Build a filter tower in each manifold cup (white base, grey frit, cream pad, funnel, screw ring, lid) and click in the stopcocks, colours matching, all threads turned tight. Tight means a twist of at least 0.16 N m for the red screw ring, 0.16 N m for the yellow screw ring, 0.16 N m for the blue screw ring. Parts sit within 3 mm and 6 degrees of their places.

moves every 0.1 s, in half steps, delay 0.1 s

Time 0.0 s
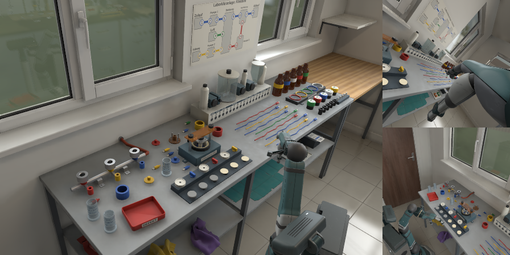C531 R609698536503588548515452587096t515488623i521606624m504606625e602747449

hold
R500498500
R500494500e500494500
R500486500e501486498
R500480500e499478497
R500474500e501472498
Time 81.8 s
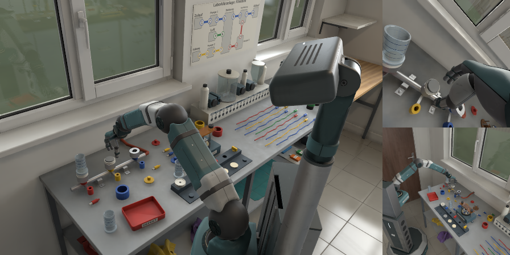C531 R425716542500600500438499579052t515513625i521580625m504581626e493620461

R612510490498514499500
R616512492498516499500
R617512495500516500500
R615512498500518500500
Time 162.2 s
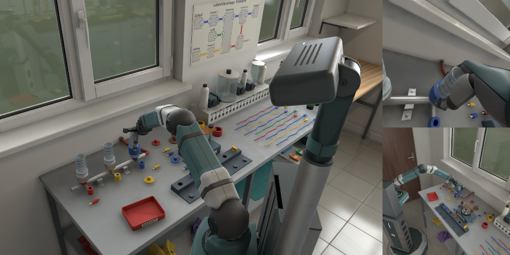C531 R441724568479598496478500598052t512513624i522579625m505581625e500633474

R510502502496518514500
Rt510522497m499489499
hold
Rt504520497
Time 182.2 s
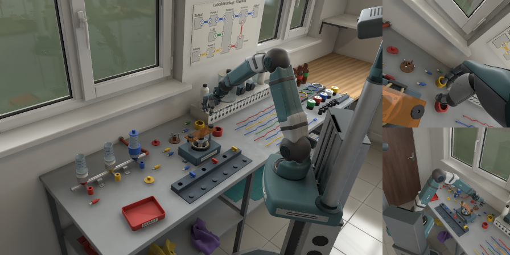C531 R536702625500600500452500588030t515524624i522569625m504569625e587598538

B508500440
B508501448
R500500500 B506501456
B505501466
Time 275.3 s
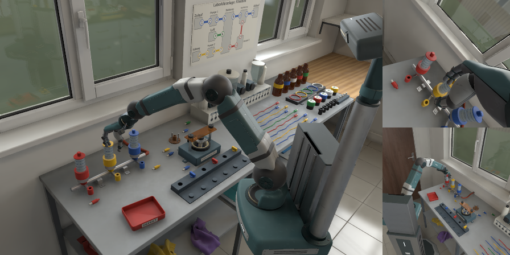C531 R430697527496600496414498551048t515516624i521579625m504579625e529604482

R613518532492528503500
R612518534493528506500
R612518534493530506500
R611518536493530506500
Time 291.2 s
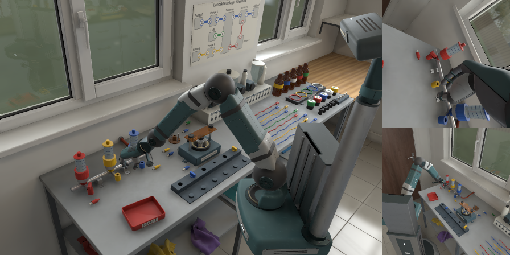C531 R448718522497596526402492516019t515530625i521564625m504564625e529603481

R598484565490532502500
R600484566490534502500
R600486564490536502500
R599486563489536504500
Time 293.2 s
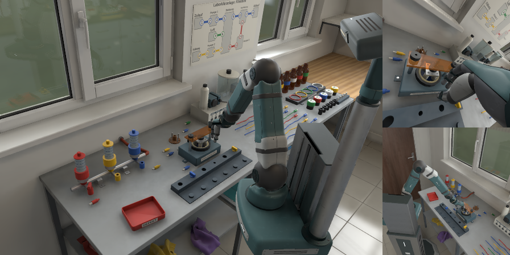C531 R543716579489599500491499600019t515530625i521564625m504564625e567594497

R599544557499528502500
R597544556501526503500
R594544554501524503500
R575544543500516500500
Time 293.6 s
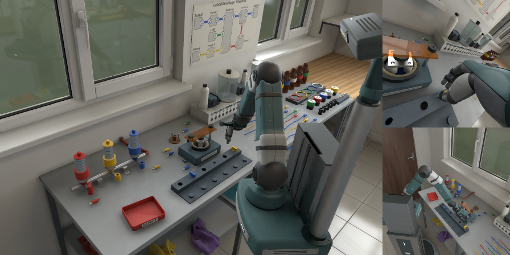C531 R562725591487599501511500599019t515530625i521564625m504564625e573601508

R553542529500510500500
R528530515
R515518507
hold
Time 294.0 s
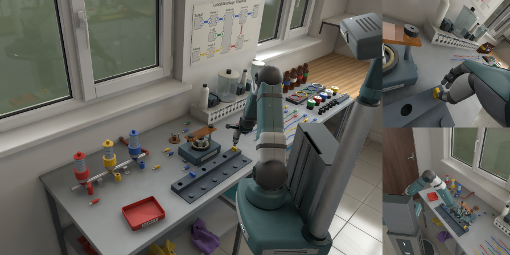C531 R571732596487599502518500598019t515530625i521564625m504564625e577607516

R502502501500500500500
R500500500
hold
Rt500494500i500505501m500505500
Rt500485500i500514501m500514500
Ri500513500
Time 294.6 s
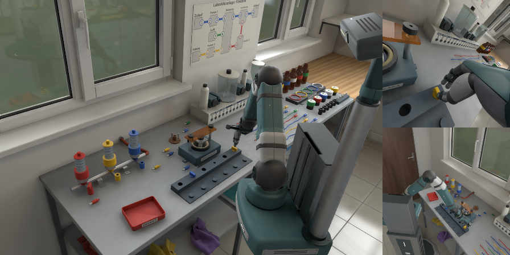C531 R572733596487599502518500598022t515529625i522565625m504565626e577608517

R500512500
R498526499
R498538499
R500538500
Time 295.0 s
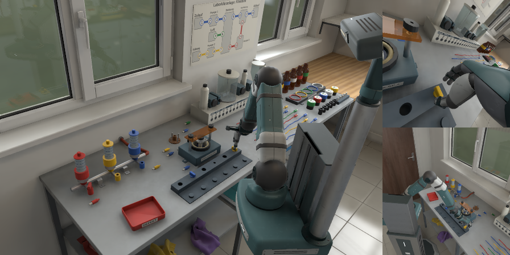C531 R572735596487599502518500598048t515515625i522578625m504578626e577609518

R500528500
R500514500
R499504502
hold
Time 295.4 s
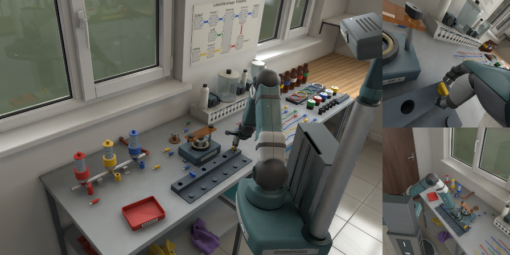C531 R571741596487599502518500598048t515515625i522578625m504578626e577613522

hold
hold
Rt500513500i500488500m500488500
R501498498
Rt500512500i500489500m500489500
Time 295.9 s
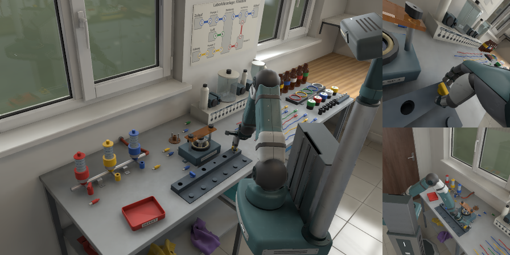C531 R571741596487599502518500598036t515521625i522572626m504572626e577613522

R500500500501498498500t501505499i499498499m500498499
R499502502501490494500t500502500i500498500m500498500
R497500501499482488500t500503499i500498500m500498500
R497500501499478484500t500501500m500498500
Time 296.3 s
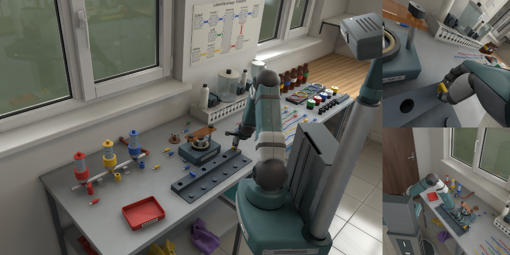C531 R572741596490599502513500599022t515529624i521566625m504566625e577613522

R497500501499476484500t500503499m500498499
R496500498499476484500t500499500m501500500
R496500498499476482500
R496500498501476483500m500501500
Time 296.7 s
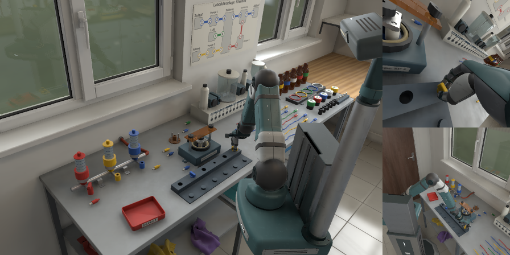C531 R571741596502600500496500600018t515531624i521564625m504564625e576613522

R497500501503476484500
R496500500503476484500
R496500498503476484500
R497500497503478484500
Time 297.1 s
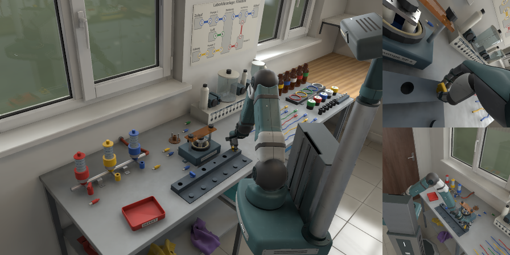C531 R571741596514599503479500598020t515530624i521564625m504565625e575613522

R497500497505478485500
R496502498506476483500
R496502498506476483500
R497502497508478484500
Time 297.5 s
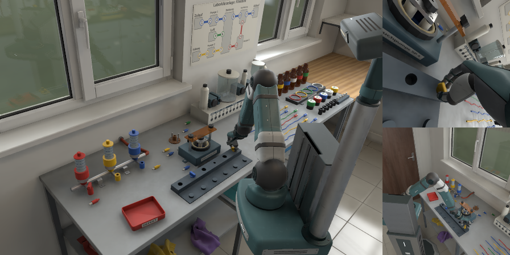C531 R571741596525596510462500593020t515530624i521564625m504565625e574613522

R497502497508478482500
R497502497510478483500
R497500497510480483500
R499500497507486490500
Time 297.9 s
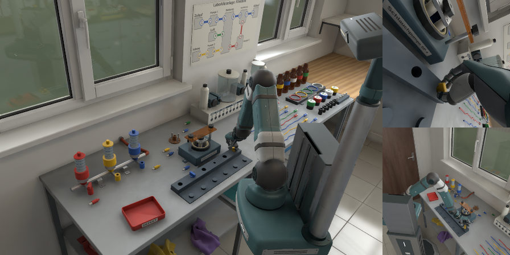C531 R571742596534592521448500586020t515530624i521564625m504565625e573613522

hold
R500500500500500500500
R500500500
Rt500504500i500496500m500496500
hold
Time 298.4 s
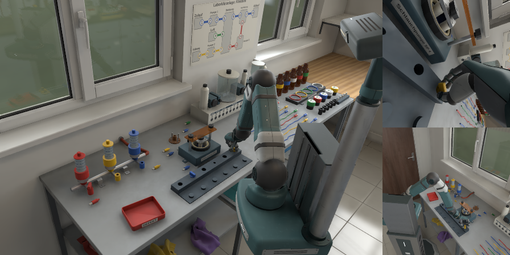C531 R571741596536590524445500583020t515530624i521564625m504565625e573613522

Rt500504500i500495500m500496500
R497500501t500504500i500495500m500495500
Ri500497500
R500500500t500499500i500501500m500495500
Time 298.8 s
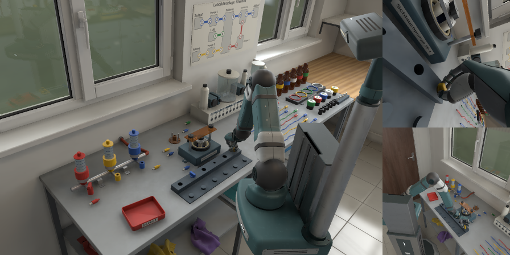C531 R571741596536590524445500584011t515533624i521559626m504559625e573613522

Rm500495500
Rt501508498i499494498m500499499
Rt503524492i499484495m501496497
Rt504535484i498477490m501491495
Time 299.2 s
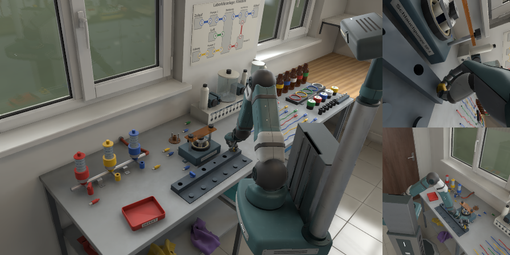C531 R571741596536590524445500584009t515533624i521559625m504556626e573613522

Rt505536481i498476488m501488493
Rt505536481i497476488m500487493
Rm500486493
hold
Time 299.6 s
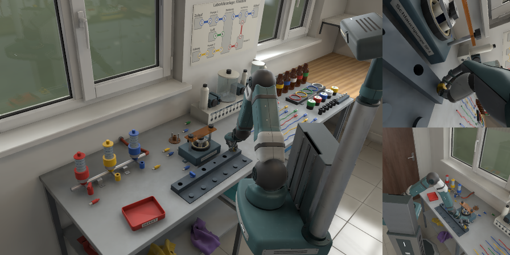C531 R571741596536590524445500584006t514536624i522556625m505557625e573613522

R500496500t507535482i499476488
R500480500
R499460497
R493438492500498500500
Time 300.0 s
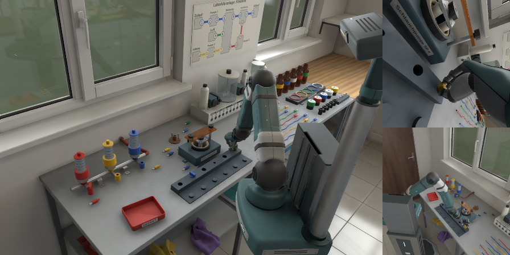C531 R571740596536590524445500583006t514536624i521557625m505557625e573612521

R481428484500496500500
R458438467500490500500
R437452451500484500500
R421462442500480500500
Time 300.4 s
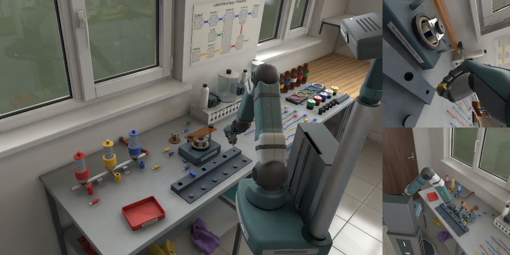C531 R565726591535590526441499581006t514536624i521556625m505557625e571601509

R414464438500480500500
R412466437499478502500
R410468438499478502500
R409468440499476502500
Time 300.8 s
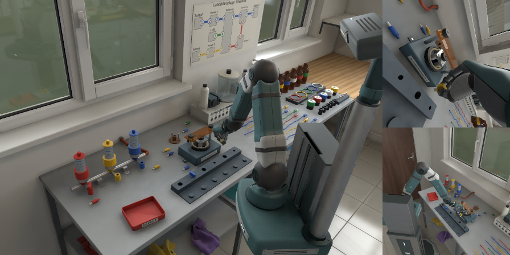C531 R550719580531590531431499572006t514536624i521556625m505557625e567596500

R407468439501476503500
R406470441501476503500
R404476440501474503500
R402490441501474503500
